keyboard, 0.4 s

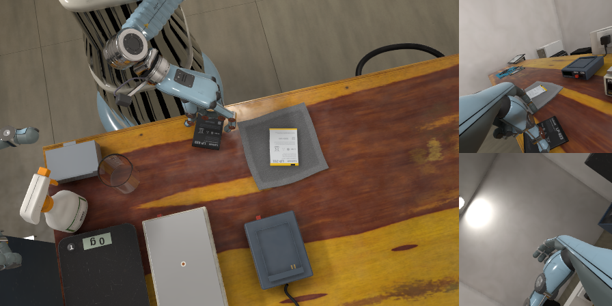R -233 463 76, 98 -12 -13, -12 4 -99, 108, tips 16 23 126, 25 155 127, 7 155 127, -11 156 122, -28 156 103. L -51 937 314, -2 95 -31, -99 3 16, 40, tips 16 -45 128, 16 -133 128, 7 -69 82, -9 -63 72, -20 -61 63. Camera 979, 0 97 26, 100 0 0

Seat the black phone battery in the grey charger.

L> f24 w1
